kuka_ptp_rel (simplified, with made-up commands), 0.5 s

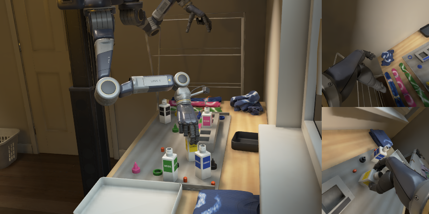R joints 62 36 -94 88 -1 -91 98, 458 -314 101, 0 0 -100, 38 -92 0, 40, tips 15 18 124, 24 73 125, 6 73 125, -10 40 64, -21 39 58. L joints 81 74 -52 116 74 -98 22, 409 349 449, 0 0 -100, -100 0 0, 96, tips 15 12 123, 23 -106 124, 6 -106 125, -10 -40 66, -21 -39 60. Torso joints 734. Base. Camera 652 -1601 674, -22 92 -32, 97 22 -5

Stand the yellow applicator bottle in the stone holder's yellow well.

R: PTP_REL {A1 -1.73, A2 5.33, A3 -1.18, A4 10.53, A5 4.62, A6 -2.58, A7 -8.02}
R: GRIP(24.6)
R: SET_thumb({thumb_x -0.1, thumb_y 2.3, thumb_z -0.2})
R: SET_index({index_x -0.4, index_y -2.8, index_z -0.6})
R: SET_middle({middle_x 0.1, middle_y -2.8, middle_z -0.1})
R: SET_ring({ring_x 0.1, ring_y -0.1, ring_z -3.2})
R: SET_little({little_x 0.0, little_y 0.1, little_z -3.5})
